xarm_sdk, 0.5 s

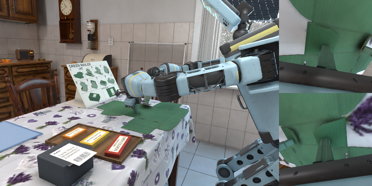R 609 -70 33, 3 41 -91, -8 -91 -41, 0. L 618 85 22, -2 -43 -90, -8 -90 43, 0. Base. Camera 201 1069 394, 37 -90 -24, -92 -38 3
right.set_servo_cartesian([609.4, -69.6, 33.2, -155.5, 0.1, -4.9])
right.set_gripper_position(0)
left.set_servo_cartesian([618.2, 85.0, 21.9, 154.4, -0.8, -4.4])
left.set_gripper_position(0)
base.move(0.0, 0.0, 0.0)

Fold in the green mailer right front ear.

right.set_servo_cartesian([610.1, -62.7, 18.0, -155.5, -0.2, -4.8])
left.set_servo_cartesian([517.9, 91.7, 45.2, 157.5, -0.4, -4.7])
left.set_gripper_position(3)
base.move(-0.1, 0.0, 0.0)
